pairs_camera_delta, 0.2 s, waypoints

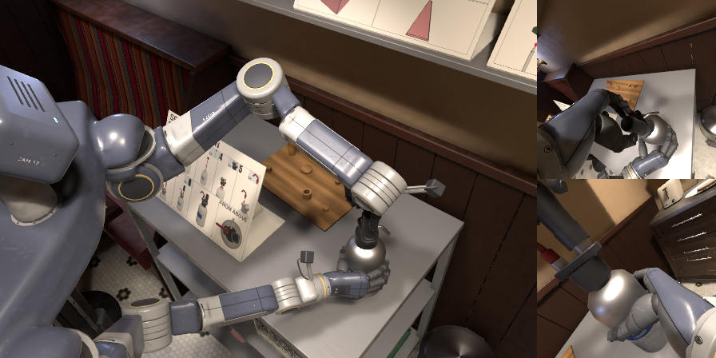R 241 197 1075, 52 -41 75, 85 29 -44, 90, tips 16 -10 123, 22 95 125, 5 95 126, -11 95 122, -26 90 109. L 219 76 927, 11 69 71, -3 72 -70, 37, tips 15 -21 124, 24 -73 125, 6 -73 126, -10 -40 66, -21 -39 60. Base. Camera 1902, -11 -69 -71

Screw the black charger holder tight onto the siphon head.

R: position x=-1 y=+5 z=+6 rotation rx=-0.1 ry=-0.8 rz=+0.5 grip=-15 thumb thumb_x=-4 thumb_y=+44 thumb_z=+2 index index_x=-1 index_y=-25 index_z=+0 middle middle_x=+0 middle_y=-20 middle_z=-2 ring ring_x=+0 ring_y=-7 ring_z=+0 little little_x=+0 little_y=-3 little_z=+1 | L: position x=+1 y=+0 z=-1 rotation rx=-2.5 ry=-15.7 rz=-16.0 thumb thumb_x=+0 thumb_y=+0 thumb_z=+0 middle middle_x=+0 middle_y=+0 middle_z=+0 ring ring_x=+0 ring_y=+0 ring_z=-1 little little_x=+0 little_y=+0 little_z=+0 | base forward=+0 left=+0 turn_left=+0.0
